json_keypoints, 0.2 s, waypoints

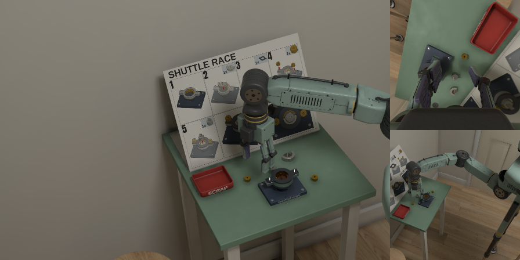R 698 349 95, 1 1 -100, 72 69 1, 62. Base. Camera -592 478 1304, 77 2 -64, -5 -99 -9
{"arm": {"points": [697.4, 348.3, 215.0, 668.6, 320.7, 94.6, 728.0, 377.4, 95.4]}, "base": [0.0, 0.0, 0.000]}

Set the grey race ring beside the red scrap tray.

{"arm": {"points": [677.3, 307.8, 218.0, 637.9, 290.6, 98.0, 715.9, 325.6, 97.9]}, "base": [0.1, 0.0, 0.000]}
